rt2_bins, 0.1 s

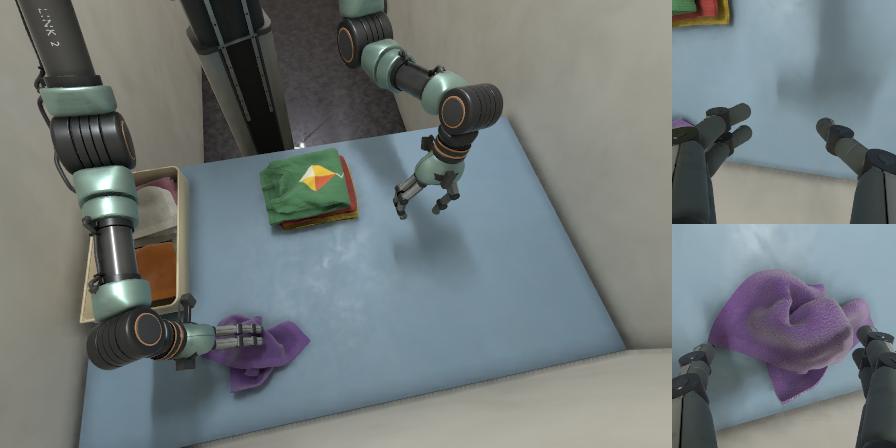R 587 -332 62, 12 25 -96, 28 92 27, 126, tips 0 -75 145, 12 74 146, -12 74 146. L 556 152 157, 17 -24 -96, 39 91 -16, 61, tips 0 39 146, 12 -38 147, -12 -38 147. Base. Camera 729 -149 760, -35 20 -92, 49 87 0

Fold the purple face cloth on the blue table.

0 127 126 131 125 128 132 0 128 128 128 128 128 128 128 128 128 128 128 128 128 128 128 132 128 128 128 128 128 128 128 128 128 128 128 128
